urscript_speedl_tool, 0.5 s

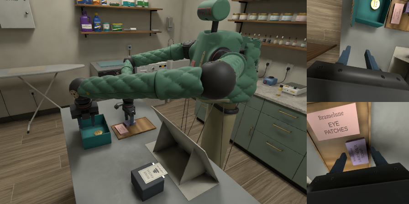R -156 679 1067, 1 100 0, -58 0 81, 70. L -301 464 690, -10 97 22, 91 0 42, 43. Base. Camera 715, 1 44 90, 100 -3 0

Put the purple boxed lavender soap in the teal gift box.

speedl(in_tool([0.001, -0.001, 0.009, 0.01, 0.01, 0.00]), a=5) # right
rq_move(155) # right
speedl(in_tool([0.000, 0.000, 0.000, 0.00, 0.00, 0.00]), a=5) # left
rq_move(156) # left
set_base([0.000, 0.000, 0.000])
